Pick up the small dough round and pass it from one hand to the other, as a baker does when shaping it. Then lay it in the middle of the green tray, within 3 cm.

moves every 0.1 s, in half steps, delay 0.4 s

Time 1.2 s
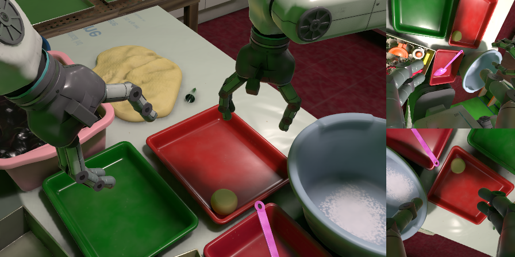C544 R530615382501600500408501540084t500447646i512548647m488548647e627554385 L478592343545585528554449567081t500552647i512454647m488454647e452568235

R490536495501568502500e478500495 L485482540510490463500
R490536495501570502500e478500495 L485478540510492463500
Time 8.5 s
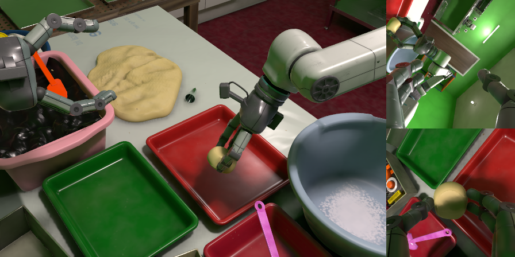C544 R518639381452585481516530594048t500467645i512531646m488532646e641564391 L466578369583518553482419555083t500550646i512451647m488451647e451586250

R479446508485500537500
R476450507485500537500t500503500 L503496498
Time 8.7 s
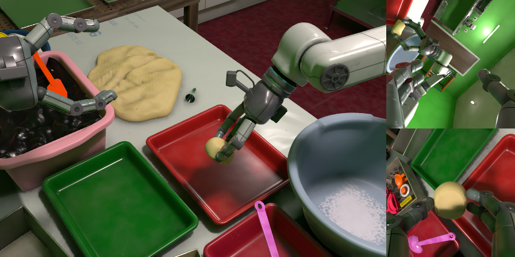C544 R517633382442578477512537592047t500467645i512531647m488531646e646567391 L467578369583518553482419555083t500550646i512451647m488451647e451586250

R474452511485500537500
R474452511485500537500 L504500500
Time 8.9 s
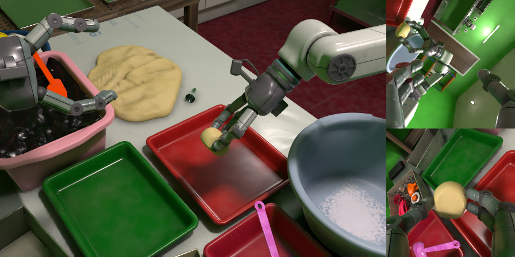C544 R515628383432568473506543590047t500467645i512531647m488531646e650571392 L467578369583518553482419555083t500550646i512451647m488451647e451586250

R471454511485500537500i500497499m500497499 L509512506
R469454510485500537500t500503499 L515528517500502500500
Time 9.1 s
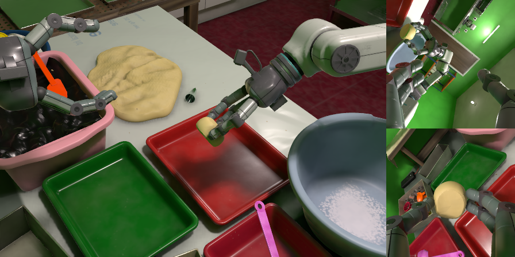C544 R512622384424557470501548588046t500468645i512531647m488531647e652575392 L467578369583518553482419555083t500550646i512451647m488451647e451586250

R469460510486500534500 L525544529
R470460512487500532500m500497500 L532556537
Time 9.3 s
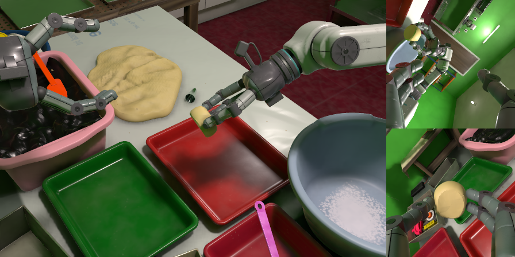C544 R509617385417545467494552585046t500468645i512530647m488531647e653580393 L467578369583518553482419555083t500550646i512451647m488451647e451586250

R475466509487498529500e468582498 L544560541497500499500
R478468506491500527500e468582494 L552556543
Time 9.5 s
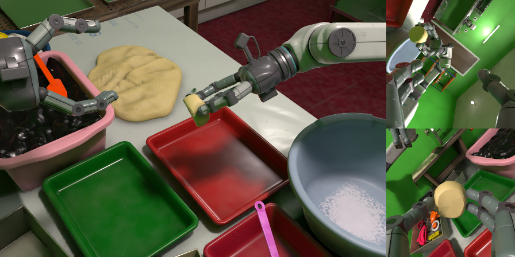C544 R506612386412531465487555582045t500468645i512530647m488531647e653586394 L467579370583518553482419555083t500550646i512451647m488451647e451586250

R483476503492500521500t500503500e471570492 L563544541
R488478503493500516500e474552492 L567530536
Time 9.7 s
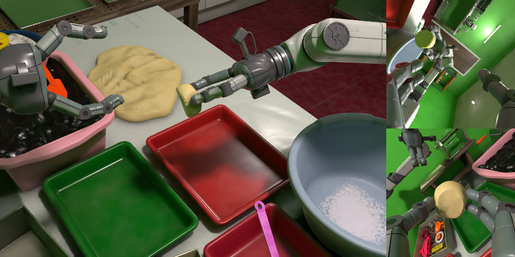C544 R502607387409519464480557580045t500468645i512530646m488530646e651593394 L469584373583518552482419556083t500550646i512451647m488451647e451588252

R496488500 L564518528
L556506522
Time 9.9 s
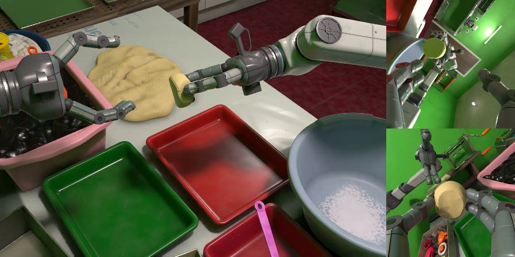C544 R499603389408508463474558577044t500468645i512530646m488530647e648601394 L473591377584518552482419556083t500550646i512451647m488451647e452591255

R502494499501500502500i500498500 L542500514
Rt500502500m500498500 L534500510
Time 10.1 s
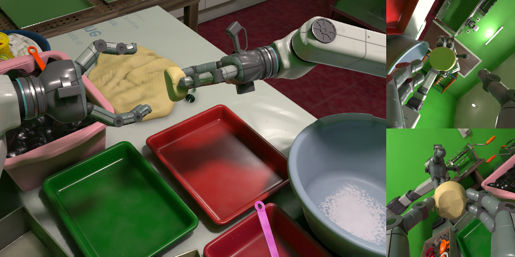C544 R497601389407499463469558575044t500469645i512529646m488530647e646608394 L479596382584518552482419557083t500550646i512451647m488451647e453593258

R501498497t500501500 L519498505e505496511
Ri500499500
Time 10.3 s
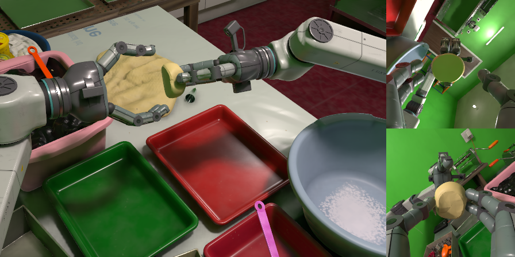C544 R496600390407496463467559574044t500469645i512529646m488530647e645611393 L486599385584518552482420557083t500550646i512451647m488451647e453594261

L501496497
Rm500499500
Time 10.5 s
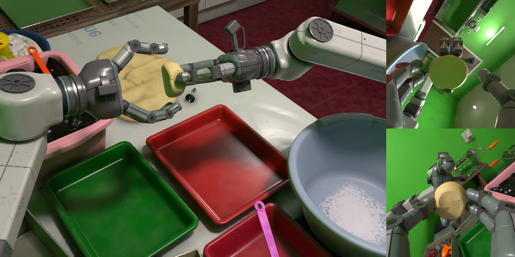C544 R496600390407495463467558574044t500469645i512529646m488530647e645611393 L491599387584518552482419557083t500550646i512451647m488451647e454595262

hold
Rt500501500
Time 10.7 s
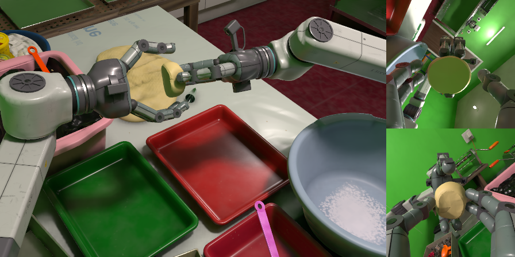C544 R496600390407495462467558574044t500469646i512530646m488530647e644611393 L493599388584518552482420557083t500550646i512451647m488451647e454595263

L501496497
R502496496 L498496497
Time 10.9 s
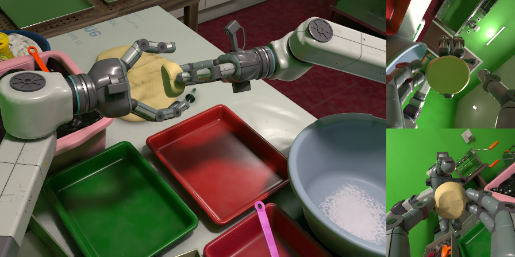C544 R496600390407495462467558574044t500468646i512530647m488530647e644611393 L493599388583518552482419557083t500550646i512451647m488451647e454594263

hold
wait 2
L500498496t500493500i500505500m500505500
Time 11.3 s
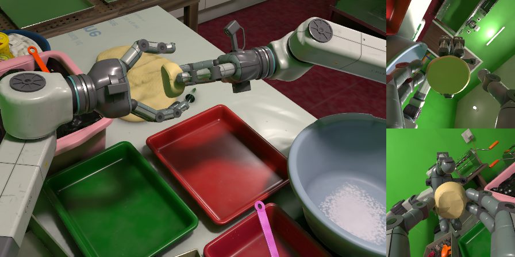C544 R496600390407495462467558574045t500468646i512530647m488530647e644611393 L493599388583518552482420557083t500550646i512451647m488451647e454594262

L497498495t500488500i500510500m500510500
R501496497 L495498491t500488500i500511500m500511500
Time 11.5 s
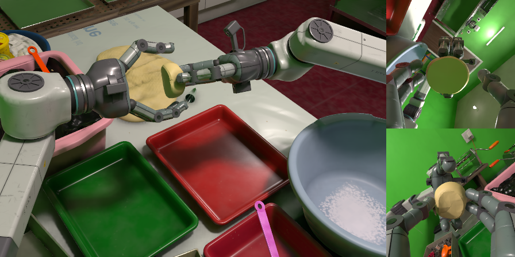C544 R496600390407495462467558574045t500468646i512530647m488530647e645611393 L492599388583518552482419557083t500550646i512451647m488451647e454594262

L496498493i500511500m500511500
L499498494i500505500m500505500
Lt500496500i500505500m500505500
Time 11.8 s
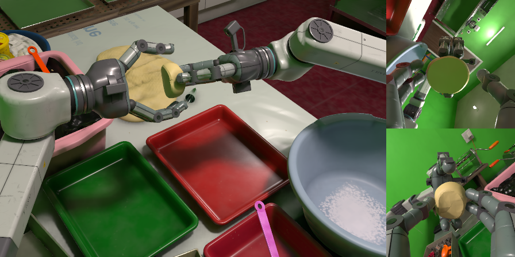C544 R496600390407495462467558574045t500468646i512530647m488530647e645611393 L492599388583518552482419557077t500547646i512453647m488453647e454594262

Li500503499m500502499
Lt500496499i500503499m500503499
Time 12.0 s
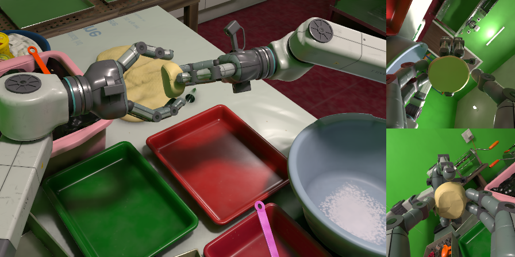C544 R496600390407495462467558574045t500468646i512530647m488530647e645611393 L491599387583518552482419557062t500539646i512460647m488460647e454594262

Lt500496499i500504499m500503499
hold
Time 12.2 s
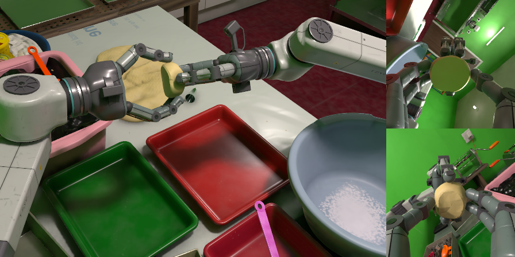C544 R496600390407495462467558574045t500468646i512530647m488530647e644611393 L491599387583518552482419557057t500537646i512463647m488464647e454594261

hold
Rt500500499i500501500m500500499 Lt500497500
Rt500494500i500506500m500506500 Lm500503500
Rt500488500i500513500m500512500
Rt500488500i500514500m500513500 Li500503500
Rt500491500 Lt500497500
Li500503500
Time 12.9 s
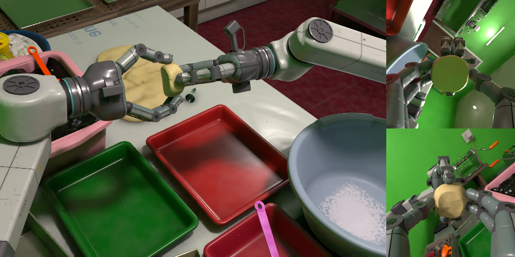C544 R496600390407495462467558574047t500467646i512531647m488531647e644611393 L491599387583518552482419557052t500535645i512465646m488466646e454594261

Li500503500m500503500
Lt500497499i500504500
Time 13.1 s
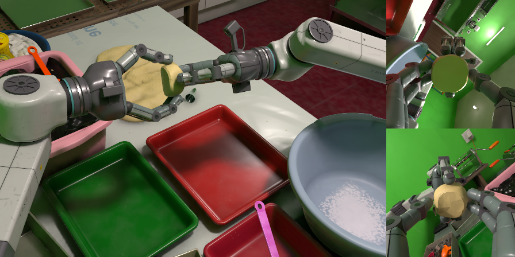C544 R496600390407495462467558574056t500463646i512535647m488535647e644611393 L491599387583518552482419557051t500534645i512465646m488466646e454594261

R514498503m500501500 L492498495499500503500
R535498511e522520494 L478500488498500508500m500503500
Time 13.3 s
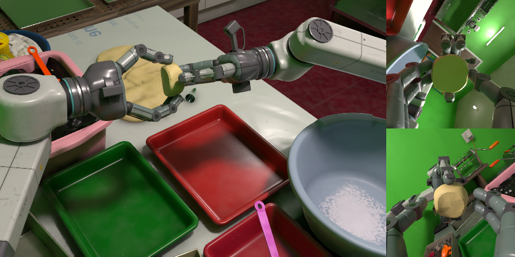C544 R496600389407495462467558574071t500455646i512543647m488543647e644611393 L491599387583518552482419557051t500534645i512466646m488467646e454594261

R558500521e539528488 L467508480495498515500t500497500
R570502525e548522487 L466516479492496521500
R571500524 L467524480490496530500
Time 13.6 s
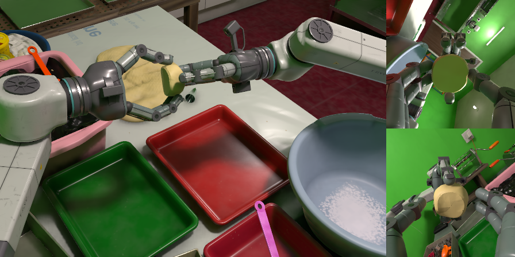C544 R496600390407495462467558574074t500454646i512545647m488544647e644611393 L491599387583518552482419557050t500534646i512466647m488467646e454594261

R564500519 L472534482488496533500
R551498518e529520487 L471536483489496535500t500497499i500503499m500503499
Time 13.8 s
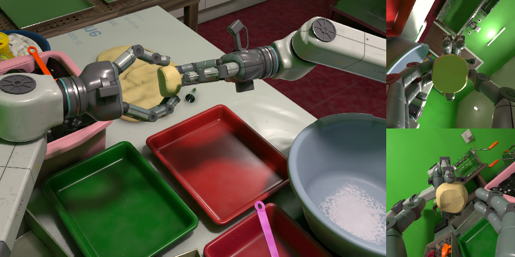C544 R499600391407495463467558574074t500454646i512545647m488545647e647613392 L489600386583520552484419557049t500533645i512467647m488467647e453593261

R541500517e520522487 L470540481487496536500
R526500508 L472540482487496536500
